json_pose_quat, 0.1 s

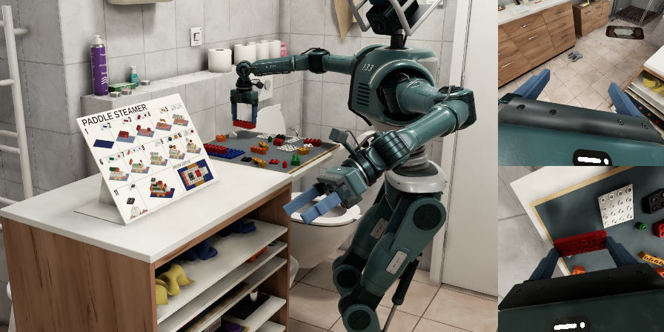R 521 -524 957, 0 -1 -100, -83 56 -1, 89. L 355 837 1098, 82 33 -47, 23 -94 -25, 110. Base. Camera 407 1852 1506, 4 -95 -30, -100 -4 0
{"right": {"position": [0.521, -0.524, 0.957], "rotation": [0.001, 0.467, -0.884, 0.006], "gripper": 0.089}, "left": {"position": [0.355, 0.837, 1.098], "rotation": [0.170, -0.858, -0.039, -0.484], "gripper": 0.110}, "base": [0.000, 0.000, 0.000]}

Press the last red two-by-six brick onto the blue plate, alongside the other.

{"right": {"position": [0.542, -0.467, 0.963], "rotation": [0.002, 0.474, -0.880, 0.005], "gripper": 0.079}, "left": {"position": [0.356, 0.837, 1.098]}}
